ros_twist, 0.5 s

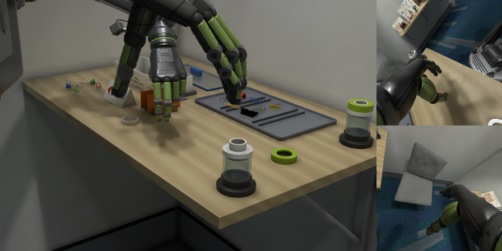R 398 -290 316, 0 0 -100, 100 0 0, 96, tips 15 -12 123, 21 106 124, 4 106 125, -13 107 122, -28 104 102. L 343 296 79, 0 0 -100, -18 98 0, 58, tips 15 -10 124, 24 -84 125, 6 -83 125, -10 -40 66, -22 -39 59. Base. Camera 416 -818 481, -1 93 -37, 100 1 0

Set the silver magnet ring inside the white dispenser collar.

right_twist: {linear: {x: -0.001, y: 0.000, z: 0.000}, angular: {x: 0.00, y: 0.00, z: 0.00}}
right_gripper: {position: 0.096}
right_thumb: {thumb_x: 0.000, thumb_y: 0.000, thumb_z: 0.000}
right_index: {index_x: 0.000, index_y: 0.000, index_z: 0.000}
right_middle: {middle_x: 0.000, middle_y: 0.000, middle_z: 0.000}
right_ring: {ring_x: 0.000, ring_y: 0.000, ring_z: 0.000}
right_little: {little_x: 0.000, little_y: 0.000, little_z: 0.000}
left_twist: {linear: {x: -0.128, y: 0.176, z: -0.052}, angular: {x: 0.01, y: -0.01, z: -0.02}}
left_gripper: {position: 0.059}
left_thumb: {thumb_x: 0.000, thumb_y: 0.000, thumb_z: 0.000}
left_index: {index_x: 0.000, index_y: 0.000, index_z: 0.000}
left_middle: {middle_x: 0.000, middle_y: 0.000, middle_z: 0.000}
left_ring: {ring_x: 0.000, ring_y: 0.000, ring_z: 0.000}
left_little: {little_x: 0.000, little_y: 0.000, little_z: 0.000}
cmd_vel: {linear: {x: 0.000, y: 0.000}, angular: {z: 0.000}}
